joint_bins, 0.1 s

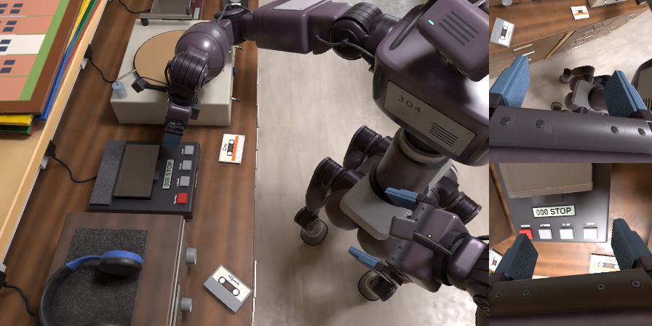R joints 28 71 7 122 61 -96 -105, 586 -433 165, 36 -10 -93, -64 -75 -17, 94. L joints 74 50 -10 120 -73 85 8, 553 90 380, -5 -81 -58, -94 -17 31, 94. Torso joints 154. Camera 853 118 892, -38 -41 -83, -73 68 0

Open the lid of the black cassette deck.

136 130 116 125 125 128 133 255 129 128 128 128 128 128 128 255 128
